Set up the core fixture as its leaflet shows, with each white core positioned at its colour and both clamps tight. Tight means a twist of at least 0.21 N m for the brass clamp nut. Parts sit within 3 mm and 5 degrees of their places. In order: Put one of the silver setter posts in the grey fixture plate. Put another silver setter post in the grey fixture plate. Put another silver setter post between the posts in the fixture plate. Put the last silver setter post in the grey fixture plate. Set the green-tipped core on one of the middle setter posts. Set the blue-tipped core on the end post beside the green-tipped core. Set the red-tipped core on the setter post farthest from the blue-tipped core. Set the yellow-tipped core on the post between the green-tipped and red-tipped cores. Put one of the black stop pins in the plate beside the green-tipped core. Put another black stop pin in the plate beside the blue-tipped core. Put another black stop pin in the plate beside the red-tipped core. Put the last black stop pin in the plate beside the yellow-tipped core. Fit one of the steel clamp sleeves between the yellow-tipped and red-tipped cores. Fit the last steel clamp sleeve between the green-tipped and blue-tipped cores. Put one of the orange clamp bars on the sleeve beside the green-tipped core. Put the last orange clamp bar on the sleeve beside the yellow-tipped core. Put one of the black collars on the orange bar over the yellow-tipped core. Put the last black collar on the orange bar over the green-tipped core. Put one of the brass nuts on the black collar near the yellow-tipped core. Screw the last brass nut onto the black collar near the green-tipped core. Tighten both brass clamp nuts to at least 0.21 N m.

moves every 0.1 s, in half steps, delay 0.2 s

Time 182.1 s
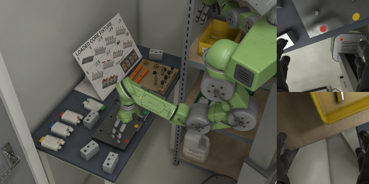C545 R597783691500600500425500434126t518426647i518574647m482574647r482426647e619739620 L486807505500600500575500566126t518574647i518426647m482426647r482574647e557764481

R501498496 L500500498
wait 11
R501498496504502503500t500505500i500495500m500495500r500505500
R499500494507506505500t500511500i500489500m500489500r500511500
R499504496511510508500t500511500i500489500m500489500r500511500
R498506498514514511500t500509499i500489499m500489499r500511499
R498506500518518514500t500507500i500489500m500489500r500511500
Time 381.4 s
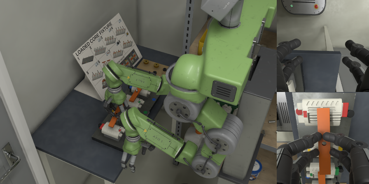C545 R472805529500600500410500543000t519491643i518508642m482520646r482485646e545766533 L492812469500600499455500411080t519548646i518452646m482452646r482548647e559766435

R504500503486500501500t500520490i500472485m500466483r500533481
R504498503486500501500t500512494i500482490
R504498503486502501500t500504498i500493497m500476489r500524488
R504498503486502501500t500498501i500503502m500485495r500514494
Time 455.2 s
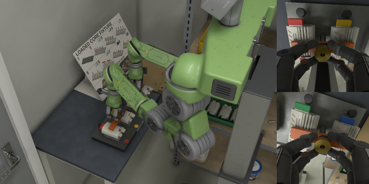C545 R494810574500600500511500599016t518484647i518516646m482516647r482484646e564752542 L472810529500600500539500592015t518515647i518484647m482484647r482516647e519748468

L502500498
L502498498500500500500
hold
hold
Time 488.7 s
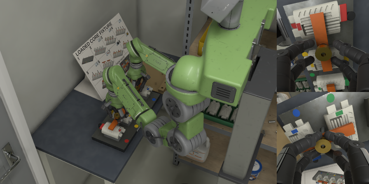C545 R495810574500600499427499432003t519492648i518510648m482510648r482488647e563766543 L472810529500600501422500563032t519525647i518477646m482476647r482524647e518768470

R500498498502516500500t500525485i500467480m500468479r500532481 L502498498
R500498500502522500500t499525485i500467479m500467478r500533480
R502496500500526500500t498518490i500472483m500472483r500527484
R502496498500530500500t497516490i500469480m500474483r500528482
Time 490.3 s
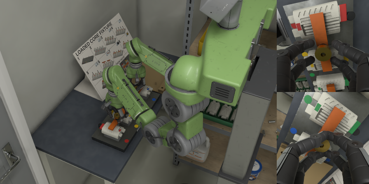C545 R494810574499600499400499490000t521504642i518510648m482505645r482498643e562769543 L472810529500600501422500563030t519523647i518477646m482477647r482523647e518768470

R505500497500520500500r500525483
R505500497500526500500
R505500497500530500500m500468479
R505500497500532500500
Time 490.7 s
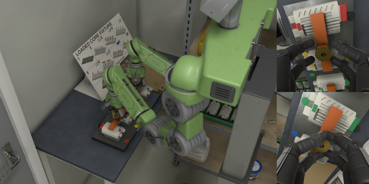C545 R494810574499600499400499502000t521503642i518509648m482506646r482499643e562770543 L472810529500600501422500563030t519523647i518477646m482477647r482523647e518768470

R503500496500532498500
R505500495500534498500
R507500493500540500500m500466477
R505500493500542500500
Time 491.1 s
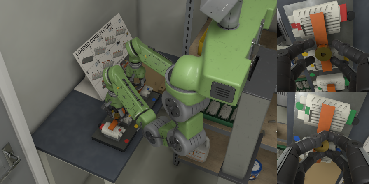C545 R494810574499600499402500521000t522504642i518510648m482508647r482499643e561771544 L472810529500600501422500563030t519523647i518477646m482477647r482523647e518768470

R503500493500528500500
R503500494
Re500486500
hold
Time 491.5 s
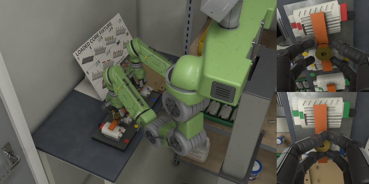C545 R494810574499600500411499546000t521504642i518510648m482508647r482500643e561772544 L472810529500600501422500563030t519523647i518477646m482477647r482523647e518768470

hold
hold
hold
R502498498
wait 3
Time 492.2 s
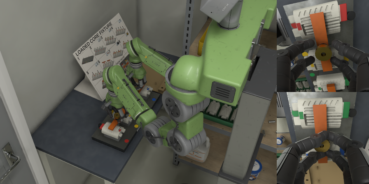C545 R494810574499600499411500546000t521504642i518510648m482508647r482499643e561771544 L472810529500600501422500563030t519523647i518477646m482477647r482523647e518768470

hold
R502498498
Ri500464475r500523484
Rt497514490m500467477
Rt498512490i500466477m500469478r500521484
R503500496500498500500t499502496i500478486m500481487r500510492
R503500494500496500500t499485502i500500496m500502497r500490501
R505500493500492500500t499476504i500515500m500516501r500477504
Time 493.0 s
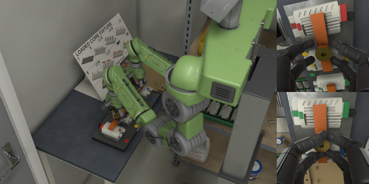C545 R494810574499600500411500545000t522503641i518509648m482508646r482499642e561771544 L472810529500600501422500563030t519523647i518477646m482477647r482523647e518768470

R505498493500490500500t499474505i500516502m500517502r500477505
R510500492500488498500t498474506i500513502m500513502r500477505
R514502490498486498500t498475508i500505501m500505501r500481505
R516502491498482500500t498474508i500501499r500483504
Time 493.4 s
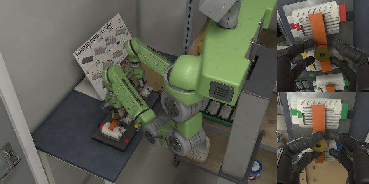C545 R493810575499600500409499541008t521494640i518519647m482519646r482489643e561771544 L472811529501600501422500563030t519523647i518477646m482477647r482523647e518768470

R509498498500478502500t497492503i500497499m500499500r500497501
R500498500502464500500t499511497i500486495m500489496r500515495
R496500501500446500500t499503499i500499500m500498500r500504499
R496500499500430500500t500505500r500503500
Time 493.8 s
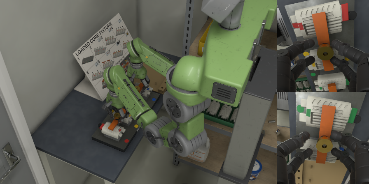C545 R495810574500600499403500526036t518470647i518522647m482523647r482472647e562770543 L473810529500600501422499563030t519523647i518477646m482477647r482523647e518768470

R500500498500418500500t500504499i500497499m500495499r500504499
R503498496500412502500t500514496i500482493m500482493r500518494
R504498499500416502500t501500500i500501500m500501500r500500501
R504498499502430502500t500498502i500508502
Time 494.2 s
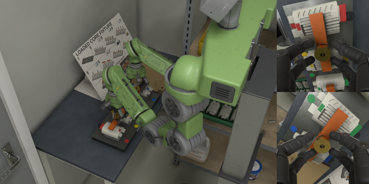C545 R494810574500600499404500473022t518479646i518517646m482517646r482481645e562769543 L472811529501600501422500563030t519523647i518477646m482477647r482523647e518768470

R502498498502448500500i500512503m500513504r500490503
R500498498500472500500i500506502m500506502r500496501
Ri500502500
hold
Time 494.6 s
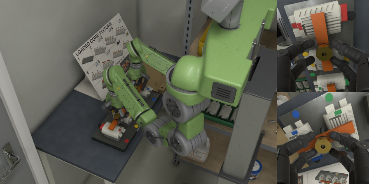C545 R495810574500600499426499433025t518479647i518521646m482520646r482479646e563767543 L472810529500600501422500563030t519523647i518477646m482477647r482523647e518768470

Ri500499500m500499500
hold
hold
R502500498
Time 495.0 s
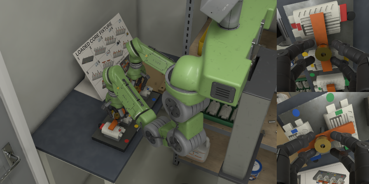C545 R494810574500600499426499432026t518479647i518521646m482522647r482479647e563766543 L472810529500600501422500563030t519523647i518477646m482477647r482523647e518768470

R502500498
hold
hold
Rt500504500i500496500m500496500r500504500
Rt500505500i500495500m500494500r500505500
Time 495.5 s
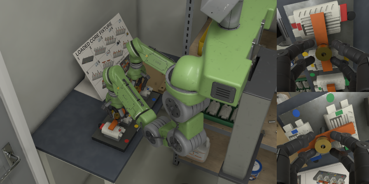C545 R495810574500600499426499432026t518479647i518521647m482521647r482479647e563767543 L472810529500600501422500563030t519523647i518477646m482477647r482523647e518768470

R502498498500502500500t500505500i500494500m500494500r500505500
Rt500505500i500494500m500494500r500505500
Rt500505500i500494500m500494500r500505500
R502500498500502500500t500505500i500494500m500494500r500505500
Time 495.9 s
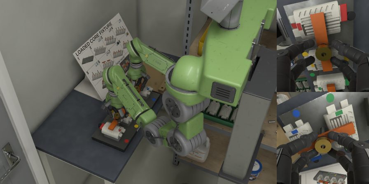C545 R495810574500600499426499433015t518485647i518516647m482515647r482483647e563767543 L472810529500600501422500563030t519523647i518477646m482477647r482523647e518768470

Rt500505500i500494500m500494500r500505500
R502498498500502500500t500506500i500499500m500493499r500505500
Rt500506500i500500499m500493499r500506500
R502500498500504500500t500505498i500491497m500490496r500507497
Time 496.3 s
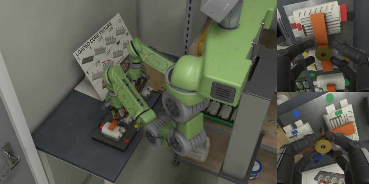C545 R495810574500600499425499434006t518490647i518511647m482511648r482488647e563767543 L472810529500600501422500563030t519523647i518477646m482477647r482523647e518768470

R502500498500506500500t500513493i500478490m500478489r500519490
R500500498500508500500t500517489i500472485m500472483r500525485
R502498498502516500500i500473484m500472483r500525485
R502496498502522500500t499517489i500471482m500471482r500527483
